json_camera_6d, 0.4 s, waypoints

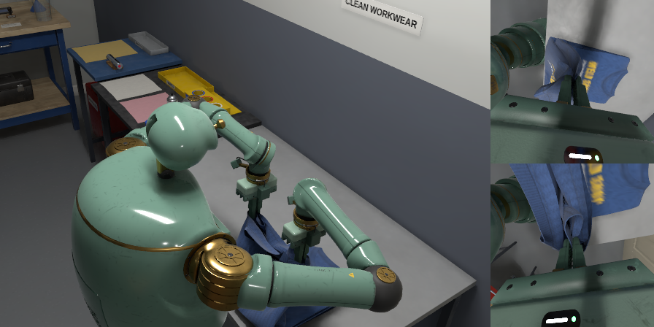R 145 250 1312, -6 85 52, 83 -24 50, 4. L 27 145 1464, -6 85 53, 83 -25 49, 6. Base. Camera 1194, 3 -84 -55
{"right": {"position": [0.145, 0.250, 1.312], "rotation": [-0.549, -0.469, 0.692, 0.833, -0.244, 0.496], "gripper": 0.004}, "left": {"position": [0.027, 0.145, 1.464], "rotation": [-0.550, -0.467, 0.692, 0.833, -0.248, 0.494], "gripper": 0.006}, "base": [0.000, 0.000, 0.000]}

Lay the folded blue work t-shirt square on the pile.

{"right": {"position": [0.236, 0.300, 1.424], "rotation": [-0.555, -0.464, 0.690, 0.829, -0.240, 0.505], "gripper": 0.000}, "left": {"position": [0.117, 0.195, 1.577], "rotation": [-0.552, -0.469, 0.689, 0.831, -0.240, 0.503], "gripper": 0.007}, "base": [0.000, 0.000, 0.000]}
